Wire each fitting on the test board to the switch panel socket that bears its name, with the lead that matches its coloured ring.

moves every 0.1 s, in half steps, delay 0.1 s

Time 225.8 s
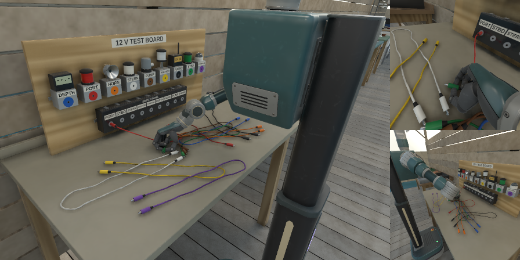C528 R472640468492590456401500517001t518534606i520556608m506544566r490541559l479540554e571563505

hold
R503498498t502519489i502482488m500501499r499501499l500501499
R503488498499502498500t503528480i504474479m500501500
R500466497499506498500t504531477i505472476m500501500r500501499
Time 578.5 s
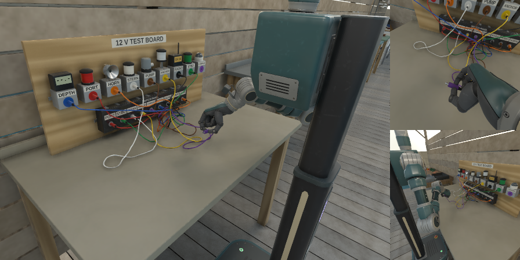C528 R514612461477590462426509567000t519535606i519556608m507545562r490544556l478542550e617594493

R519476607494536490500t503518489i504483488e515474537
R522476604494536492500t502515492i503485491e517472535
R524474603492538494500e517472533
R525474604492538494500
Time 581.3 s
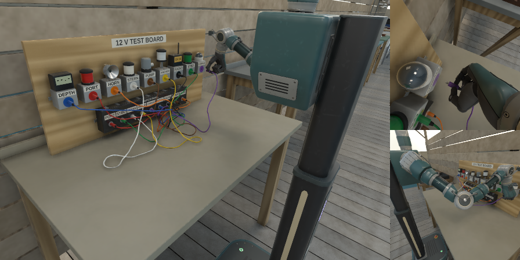C528 R518588596443581486554550567000t519536606i518557608m507545563r490544556l478542550e588568531

R499498496500502500500t501514492i503484490l500500499
Rm500500501r499500500l501499501
R500498497
hold
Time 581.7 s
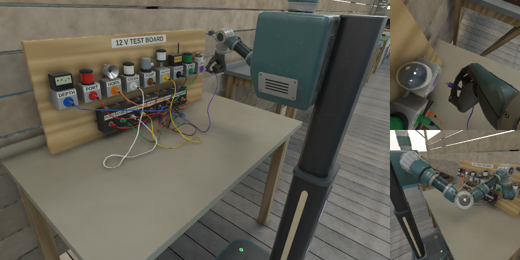C528 R518588596443581486555550567001t519535606i519556608m507546561r490544554l477543549e588568531

Rr500499501
hold
R494496500
R490494503
R484492506499502498500
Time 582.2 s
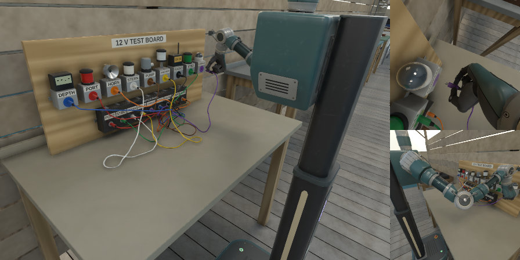C528 R518588596443581486555550567001t519535606i519556608m507546562r490543556l478542550e587567531

R484492509
R485494507500502497500
R490496506
R493496504
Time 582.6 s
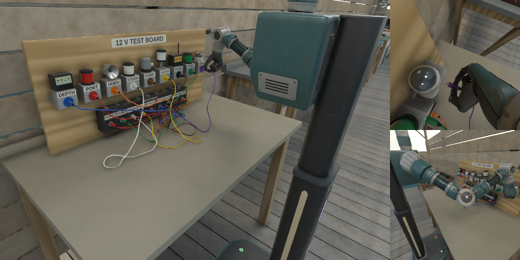C528 R514587598444581487556550566001t519535606i519556608m507546562r490543556l478542550e583565532

R494498502
R494498500
R494498500
R497498500501502502500
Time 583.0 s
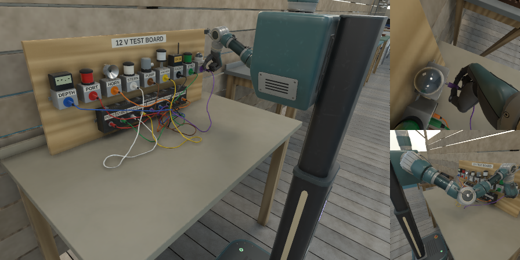C528 R513587599444582487557550566001t519535606i519556608m507546562r490543556l478542550e581564533

R496498501503504503500t503518489i503482487m500499501
R496498501504506505500t504521487i504479485
R496496501504506505500t505524484i505477482
R497496503503504503500t505526481i506475479
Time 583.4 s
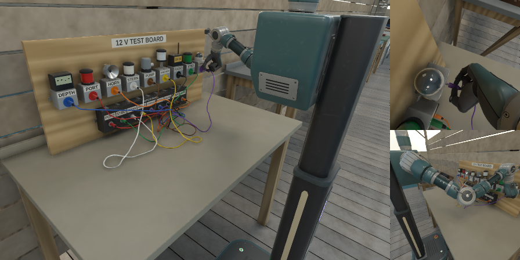C528 R513587600442581489558550565000t517535606i519556608m507545563r490543556l478542550e581565532

Rt506529478i507473477
Rt506530477i507473476
hold
Ri508472475
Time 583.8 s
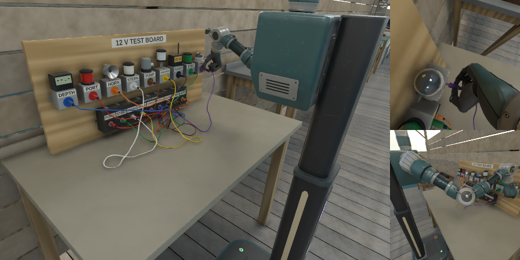C528 R512587600441580491558550564000t517536606i519556608m507545563r490543556l478542550e581565532

hold
R496496498499504498500
R493496498499506498500
R492498499
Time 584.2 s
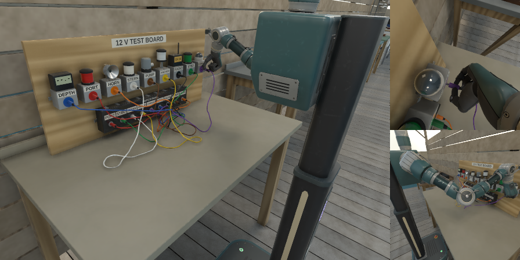C528 R512587600441580491559550564000t517536606i518557608m507545563r490543556l478542550e580565532

R490496503
R487496506
R482496507500500500500
R480496507
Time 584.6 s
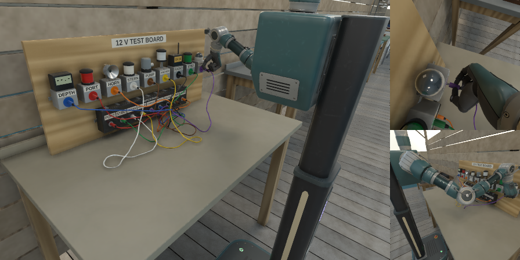C528 R512587600441581492560550562000t516537606i518557608m507545563r490543556l478542550e579565532

R478494505
R483496504t509526480
R484496503
hold
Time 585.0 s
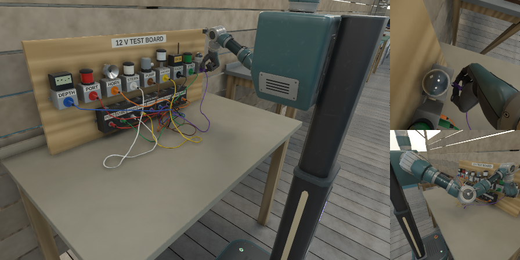C528 R509586601441581492560550562000t516538605i518558608m507545563r490543556l478542550e576564532

R500496497t504522484i506477482m500500499
Rt503520487i505479485
R503498497t503518488i505481487
R506498495t503520487i505480485
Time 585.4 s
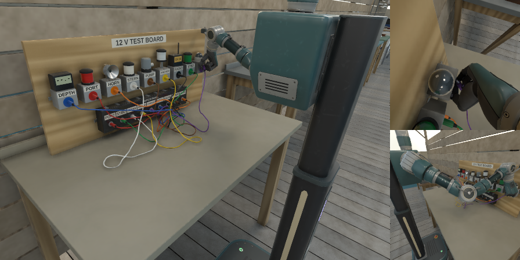C528 R507586602441581492560550562000t518541604i519551607m507545562r490543556l478542550e575563533

R513500494t503518488i504483487m500501500r500501499
R518500493t502514492i503486491
R516498491t503517489i504484488
R509498492t503520486i504481485m500500501
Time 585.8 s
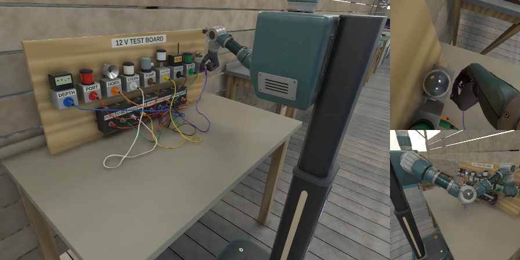C528 R510586601442581492560550562000t518541605i519550608m507546562r490544555l478542550e578564532

Rt504523483i505479482r500499500
Rt504525480i506477479
Rt505527477i506475476
Rt505525479i506477478
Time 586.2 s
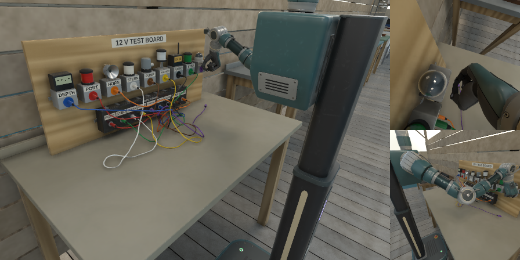C528 R511587601442581492560550562000t518542606i519551608m507546562r490543555l478542550e579564532

Rt504520484i505481483m500501498r500501498l500501499
Rt503516488i504485487l500501498
Rt503513489i504487489l500500499
Rt501504494i502497494m500498503r500499502l501498502
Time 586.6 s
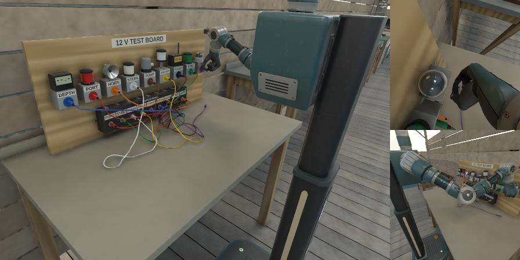C528 R511587601442581492560550562000t518542606i519551608m507546561r490544554l477543549e579564532

Rt500490500i500511499m500497509r500498506l502496507
Rt499483503i498518502m500498509r500497510l501497507
Ri498516503r500498508
Rt500492501i498508502m500500506l500500503
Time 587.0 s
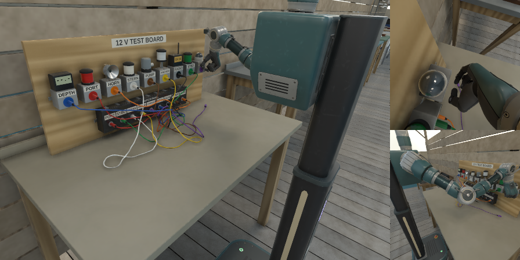C528 R511586601442581492560550562009t517530606i519564608m507544569r490541562l478539556e579564532

R508498491t500496499i499503500r500500502
R523498478t500498499r500500502l501500502
R543498464t500499500
R560498450t500501500l500500502
